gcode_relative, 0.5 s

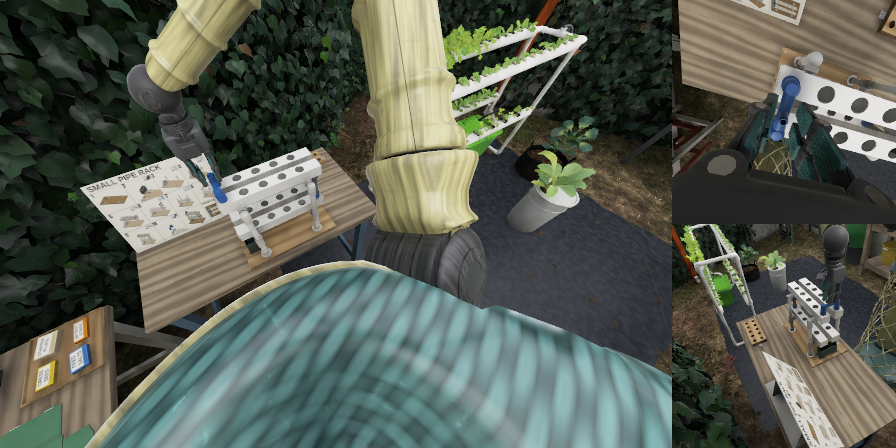R 665 -214 399, 1 1 -100, -36 -93 -1, 27. Base. Camera 82 -56 853, 34 -44 -83, -80 -60 -1

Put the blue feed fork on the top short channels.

G91 G1 X-45.8 Y14.1 Z74.1 A-0.2 B0.0 C0.0 S78.3
